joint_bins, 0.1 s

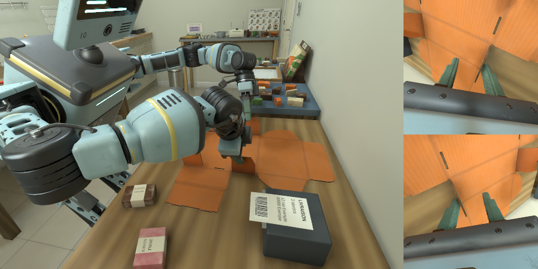R joints 133 36 -93 84 108 -63 50, 639 -121 75, 20 48 -85, 5 87 50, 45. L joints 132 31 -93 76 111 -65 41, 652 100 74, 15 -49 -86, 5 87 -49, 45. Torso joints 285. Base. Camera 660 -635 438, -21 83 -51, 97 22 -5

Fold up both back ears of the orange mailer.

126 119 127 115 138 123 121 104 125 118 130 114 135 120 122 104 127 128 128 128
